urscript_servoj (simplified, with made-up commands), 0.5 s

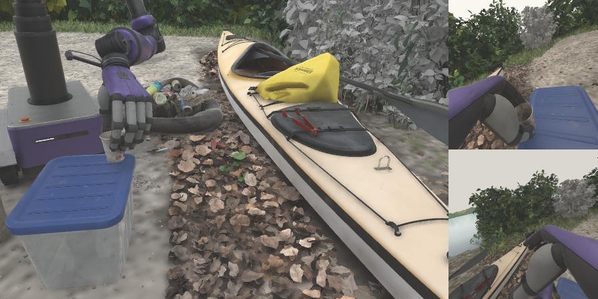R joints 63 8 -55 123 16 -81 93, 692 204 841, 13 77 -63, 99 -4 15, 168, tips 26 -19 216, 37 183 218, 7 183 219, -22 184 213, -49 181 180. L joints 31 14 -34 95 -3 -57 54, 858 123 352, 20 -27 -94, -97 -17 -16, 55, tips 26 -38 217, 37 -120 219, 7 -118 219, -21 -114 213, -48 -118 191. Torso joints 183. Camera 1867 -45 778, -79 44 -43, 49 87 0
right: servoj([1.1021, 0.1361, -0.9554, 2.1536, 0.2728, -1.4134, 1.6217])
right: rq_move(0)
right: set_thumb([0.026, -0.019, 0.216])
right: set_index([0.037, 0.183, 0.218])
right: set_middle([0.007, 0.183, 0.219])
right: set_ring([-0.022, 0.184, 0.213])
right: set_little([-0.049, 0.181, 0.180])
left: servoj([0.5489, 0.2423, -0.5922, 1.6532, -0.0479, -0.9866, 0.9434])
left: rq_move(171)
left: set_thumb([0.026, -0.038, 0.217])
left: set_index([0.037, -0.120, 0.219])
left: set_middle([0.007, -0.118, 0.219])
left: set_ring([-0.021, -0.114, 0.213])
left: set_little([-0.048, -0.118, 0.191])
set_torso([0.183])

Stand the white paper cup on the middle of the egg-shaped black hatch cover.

right: servoj([1.1033, 0.1355, -0.9556, 2.1540, 0.2722, -1.4156, 1.6220])
right: set_thumb([0.026, -0.018, 0.216])
right: set_index([0.037, 0.182, 0.218])
left: servoj([0.5651, 0.2740, -0.5803, 1.7020, 0.0033, -1.0389, 0.9248])
left: rq_move(195)
left: set_thumb([0.026, -0.043, 0.217])
left: set_index([0.037, -0.118, 0.219])
left: set_middle([0.007, -0.117, 0.219])
